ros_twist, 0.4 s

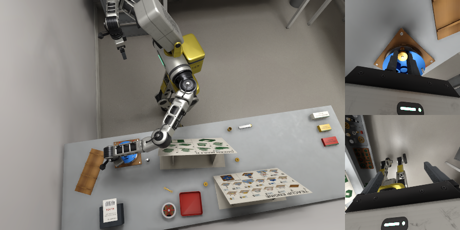R 290 -200 330, 0 0 -100, 0 -100 0, 110. L 549 352 65, -1 0 -100, 23 -97 0, 24. Base. Camera 346 657 1329, -16 -33 -93, -92 40 2

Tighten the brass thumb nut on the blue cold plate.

right_twist: {linear: {x: 0.000, y: 0.000, z: 0.000}, angular: {x: 0.00, y: 0.00, z: 0.00}}
right_gripper: {position: 0.110}
left_twist: {linear: {x: 0.000, y: 0.001, z: 0.000}, angular: {x: -0.01, y: -0.01, z: -2.01}}
left_gripper: {position: 0.014}
cmd_vel: {linear: {x: 0.000, y: 0.000}, angular: {z: 0.000}}
